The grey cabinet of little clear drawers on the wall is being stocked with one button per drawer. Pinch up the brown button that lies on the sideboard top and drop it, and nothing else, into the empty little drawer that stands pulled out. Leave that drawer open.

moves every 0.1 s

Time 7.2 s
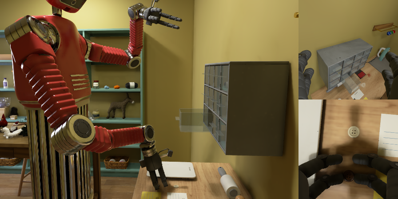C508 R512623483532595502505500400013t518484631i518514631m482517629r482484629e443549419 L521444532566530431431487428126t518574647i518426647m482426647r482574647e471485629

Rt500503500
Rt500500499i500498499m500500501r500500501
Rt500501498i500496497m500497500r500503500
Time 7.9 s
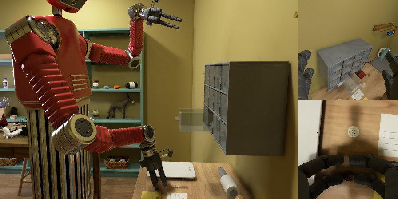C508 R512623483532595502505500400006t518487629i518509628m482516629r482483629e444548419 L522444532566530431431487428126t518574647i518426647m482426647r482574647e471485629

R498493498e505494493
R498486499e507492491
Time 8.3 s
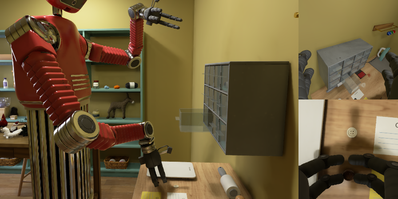C508 R511618483533595502505500400005t518487629i518508628m482516630r482484630e447545415 L522444532566530431431487428126t518574647i518426647m482426647r482574647e471485629

R496482500
R497488500r500505498
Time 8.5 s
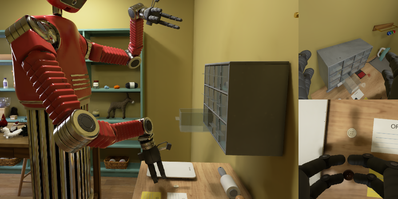C508 R510614483533594502505500400002t518489629i518507628m482516630r482484630e447544414 L522444532566530431431487428126t518574647i518426647m482426647r482574647e471485629

hold
R499499500
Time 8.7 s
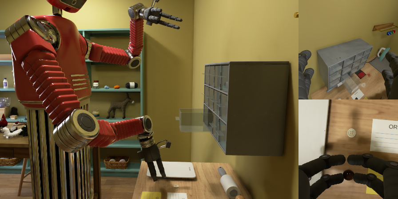C508 R510613483533594502505500400002t518489629i518507628m482516630r482484630e447544413 L522445532566530431431487428126t518574647i518426647m482426647r482574647e471485629

R499499500
R499497500
R497490500
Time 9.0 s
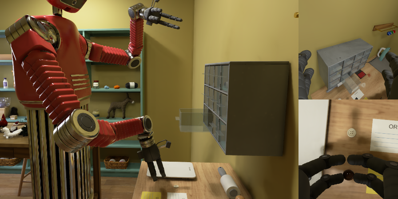C508 R510613483533595502505500400002t518489629i518507628m482516630r482484630e447544413 L522445532566530431431487428126t518574647i518426647m482426647r482574647e471485629

R494480500500500499500
R492469500
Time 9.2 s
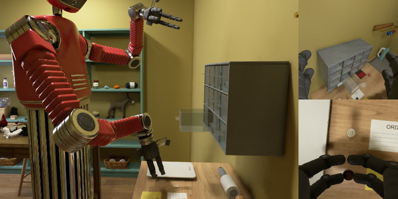C508 R509609483533594502505500400002t518489629i518507628m482516630r482484630e447544412 L522445532566530431431487428126t518574647i518426647m482426647r482574647e471485629

R492461501501499498500
R493454501501499498500
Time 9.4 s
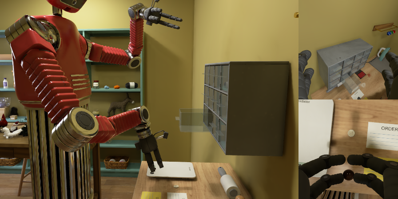C508 R507601483534594502506500400002t518489629i518507628m482516630r482484630e448542409 L522444532566530431431487429126t518574647i518426647m482426647r482574647e471485629

R493449500500499498500
R496447500500499497500
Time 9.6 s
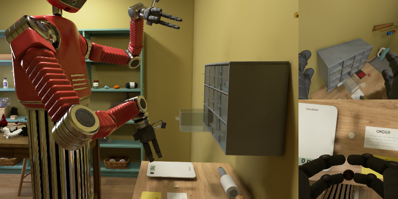C508 R506593483536593503506501400002t518489629i518507628m482516630r482484630e449540407 L522444532566530431431487429126t518574647i518426647m482426647r482574647e471485629

R499446500500498497500
R502446500500498498500e524476494
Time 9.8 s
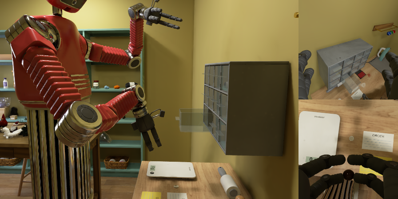C508 R505579483538592504508501400002t518489629i518507628m482516630r482484630e452537406 L522444532566530431431487429126t518574647i518426647m482426647r482574647e471485629

R506445500500499498500e532464491
R511447499500499497500e530464493
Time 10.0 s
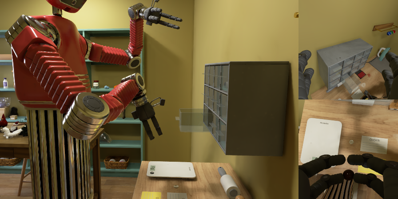C508 R507567483540592504509501400002t518489629i518507628m482516630r482484630e459529404 L522444532566530431431487428126t518574647i518426647m482426647r482574647e471485629

R514447499500498497500e529461494
R518450499500498497500e525465497
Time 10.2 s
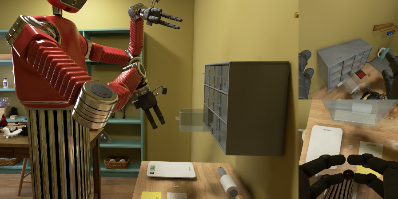C508 R509559483542591505510501400002t518489629i518507628m482516630r482484630e465521403 L522445532566530431431487428126t518574647i518426647m482426647r482574647e471485629

R525451499500499496500
R531457498501499497500
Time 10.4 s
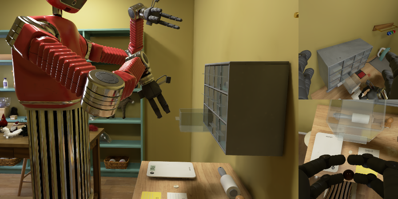C508 R515545482545589505511500401002t518489629i518507628m482516630r482484630e469515403 L522445532566530431431487428126t518574647i518426647m482426647r482574647e471485628

R537464498501498497500
R543475497500498496500
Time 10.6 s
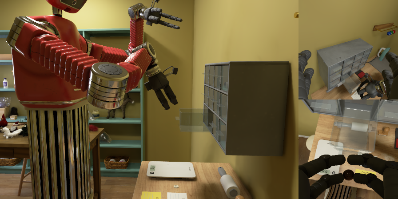C508 R523538482546588507512501401002t518489629i518507628m482516630r482484630e472510404 L522445532566530431431487428126t518574647i518426647m482426647r482574647e471485628

R544488497500498496500
R539500497
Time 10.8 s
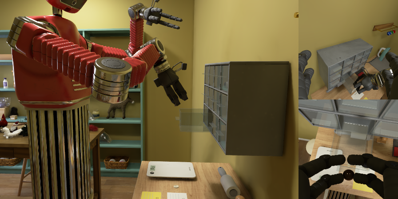C508 R533535481548587507514500401002t518489629i518507628m482516630r482484630e474507405 L522445532566530431431487428126t518574647i518426647m482426647r482574647e471485628

R532507498500499497500
R521511499
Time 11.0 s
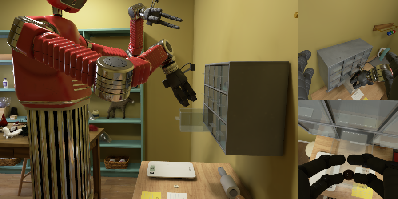C508 R541537481550586507515500401002t518489629i518507628m482516630r482484630e475507406 L522445532566530431431487428126t518574647i518426647m482426647r482574647e471485628

R512509499
R505505499
